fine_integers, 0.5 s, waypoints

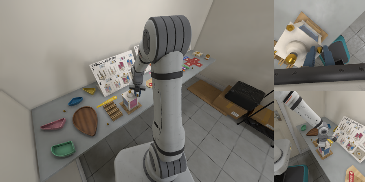R 502 0 141, 0 0 -100, -35 -94 0, 20. Base. Head -14 47. Camera 1 131 736, 66 -17 -73, -24 -97 0
50177,-20,14113,-30921,5539,-18,1968,0,0,0,-2446,8203

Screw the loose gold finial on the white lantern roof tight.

50206,40,14033,-30917,5555,-22,0,0,1,0,-2440,8204
